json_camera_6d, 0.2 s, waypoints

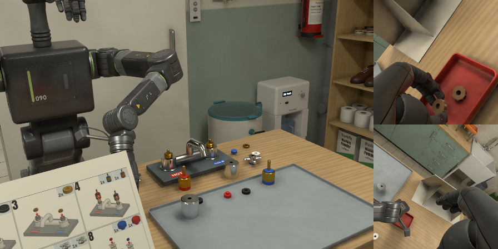R -280 -276 965, 3 94 34, 47 29 -84, 96, tips 15 -12 123, 21 106 124, 4 106 125, -13 107 122, -28 104 102. L -170 209 965, 4 94 35, -10 -34 93, 16, tips 15 -30 124, 24 -62 125, 6 -62 126, -10 -43 56, -22 -42 51. Camera 1402, -4 -94 -34
{"right": {"position": [-0.280, -0.276, 0.965], "rotation": [0.885, -0.186, 0.428, 0.465, 0.285, -0.838], "gripper": 0.096, "thumb": [0.015, -0.012, 0.123], "index": [0.021, 0.106, 0.124], "middle": [0.004, 0.106, 0.125], "ring": [-0.013, 0.107, 0.122], "little": [-0.028, 0.104, 0.102]}, "left": {"position": [-0.170, 0.209, 0.965], "rotation": [-0.994, 0.069, -0.079, -0.098, -0.343, 0.934], "gripper": 0.016, "thumb": [0.015, -0.030, 0.124], "index": [0.024, -0.062, 0.125], "middle": [0.006, -0.062, 0.126], "ring": [-0.010, -0.043, 0.056], "little": [-0.022, -0.042, 0.051]}}

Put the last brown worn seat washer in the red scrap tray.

{"right": {"position": [-0.281, -0.276, 0.965], "rotation": [0.885, -0.186, 0.427, 0.465, 0.284, -0.839], "gripper": 0.096, "thumb": [0.015, -0.012, 0.123], "index": [0.021, 0.106, 0.124], "middle": [0.004, 0.106, 0.125], "ring": [-0.013, 0.107, 0.122], "little": [-0.028, 0.104, 0.102]}, "left": {"position": [-0.170, 0.217, 0.967], "rotation": [-0.994, 0.071, -0.078, -0.098, -0.342, 0.934], "gripper": 0.002, "thumb": [0.015, -0.034, 0.123], "index": [0.024, -0.060, 0.125], "middle": [0.006, -0.058, 0.125], "ring": [-0.010, -0.043, 0.055], "little": [-0.021, -0.042, 0.051]}}
